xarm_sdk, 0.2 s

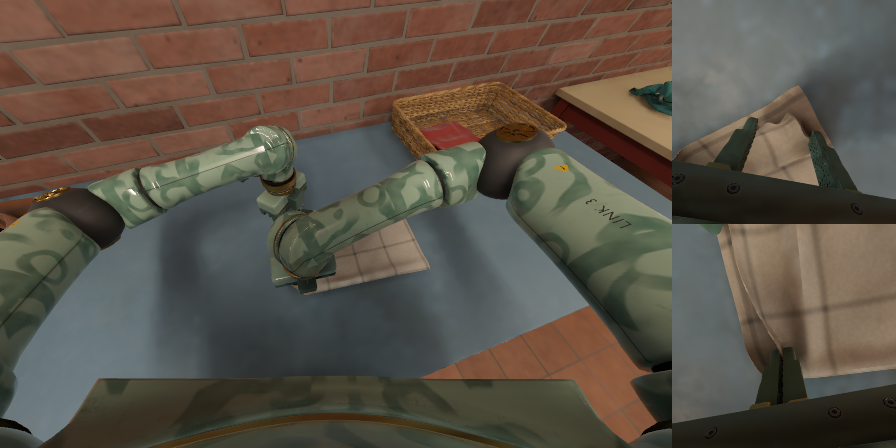R 339 69 20, 11 10 -99, 25 -97 -7, 2. L 488 115 35, -1 0 -100, 88 -47 -1, 58. Base. Head 0 56. Camera 164 0 496, 56 0 -83, 0 -100 0
right.set_servo_cartesian([338.8, 68.8, 19.7, -175.8, -7.7, 13.9])
right.set_gripper_position(15)
left.set_servo_cartesian([488.2, 114.5, 35.2, -179.3, 0.3, 61.7])
left.set_gripper_position(449)
base.move(0.0, 0.0, 0.0)
head.move(0.1, 56.0)

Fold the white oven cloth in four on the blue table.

right.set_servo_cartesian([338.8, 69.1, 19.7, -175.7, -7.7, 13.8])
right.set_gripper_position(0)
left.set_servo_cartesian([487.7, 114.6, 20.7, -179.3, 0.3, 61.6])
base.move(0.0, -0.1, 0.0)
